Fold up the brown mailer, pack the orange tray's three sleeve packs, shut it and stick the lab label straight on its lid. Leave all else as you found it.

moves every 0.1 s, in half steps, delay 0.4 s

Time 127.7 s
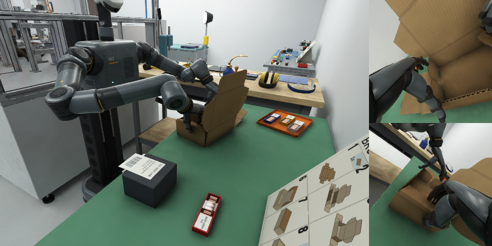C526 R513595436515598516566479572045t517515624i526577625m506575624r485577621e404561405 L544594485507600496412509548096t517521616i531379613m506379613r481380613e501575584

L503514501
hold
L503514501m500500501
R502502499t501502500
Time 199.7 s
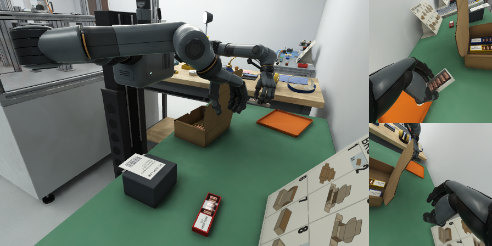C526 R530555386512599505590487541029t517524624i526569625m506569625r485569621e415514375 L593581492478598501489496599035t517478624i526426625m506427625r485431621e547533585

L404500473495534495500
L412502443493536487500
L418504421492536483500
L422504408492534479500i500504499r500502500
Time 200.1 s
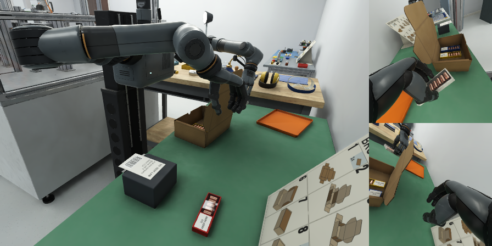C526 R530555386512599505590487541029t517524624i526569625m506569625r485569621e415514375 L568579500473596507514497599035t517478624i526426625m506427625r485432621e539527594

L427504407489532478500
L435502415490530480500
L450502435492524483500
L470502465494512491500
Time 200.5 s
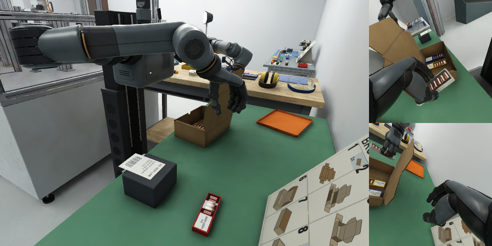C526 R530555386512599505590487541029t517524624i526569625m506569625r485569621e415514375 L549580488484598508540499592035t517478624i526426625m506428625r486432621e543531590

L490500490
hold
hold
hold
